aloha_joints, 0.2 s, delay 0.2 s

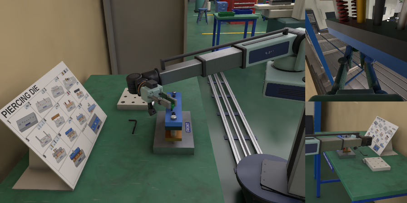R joints -42 84 175 175 88 -108 84, 445 653 156, -87 49 0, -49 -87 0, 14. Torso joints 614. Base. Camera 175 1352 556, 39 -80 -46, -91 -42 -4
[-0.739, 1.462, 0.175, 0.175, 1.534, -1.892, 1.458, 0.15, 0.614, 0.000, 0.000, 0.000]

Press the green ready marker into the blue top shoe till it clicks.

[-0.739, 1.453, 0.175, 0.175, 1.530, -1.892, 1.448, 0.09, 0.614, 0.000, 0.000, 0.000]
